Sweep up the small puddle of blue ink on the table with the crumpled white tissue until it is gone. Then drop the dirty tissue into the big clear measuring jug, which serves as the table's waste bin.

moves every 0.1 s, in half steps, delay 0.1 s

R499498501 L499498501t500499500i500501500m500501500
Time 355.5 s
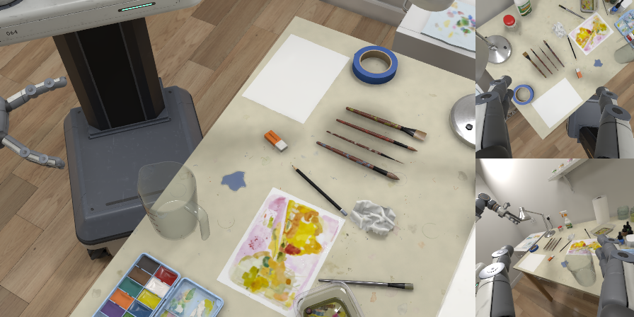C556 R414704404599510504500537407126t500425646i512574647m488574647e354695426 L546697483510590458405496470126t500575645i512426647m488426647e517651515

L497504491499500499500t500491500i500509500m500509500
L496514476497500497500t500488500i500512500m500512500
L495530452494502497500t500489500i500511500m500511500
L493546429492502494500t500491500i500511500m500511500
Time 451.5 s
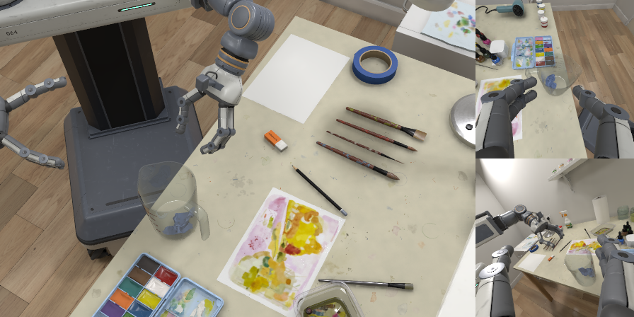C556 R414704404599510504500537407126t500425646i512574647m488574647e354695426 L473730413454571446424500565056t500537645i512465647m488464647e487686467

hold
hold
hold
hold
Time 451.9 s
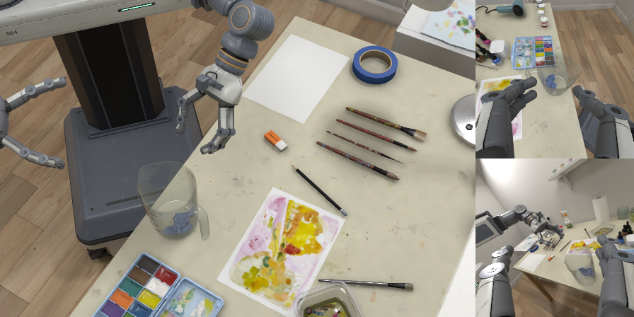C556 R414704404599510504500537407126t500425646i512574647m488574647e354695426 L473730413454571446424500565056t500537645i512465647m488464647e487686467

hold
hold
hold
hold
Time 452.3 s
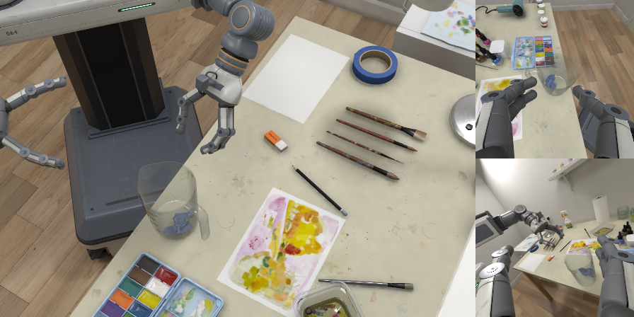C556 R414704404599510504500537407126t500425646i512574647m488574647e354695426 L473730413454571446424500565056t500537645i512465647m488464647e487686467

hold
hold
hold
hold
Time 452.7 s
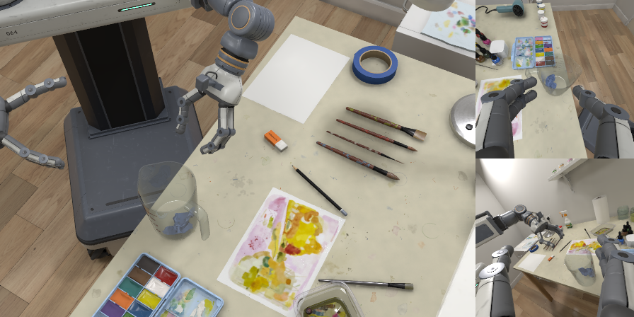C556 R414704404599510504500537407126t500425646i512574647m488574647e354695426 L473730413454571446424500565056t500537645i512465647m488464647e487686467

done
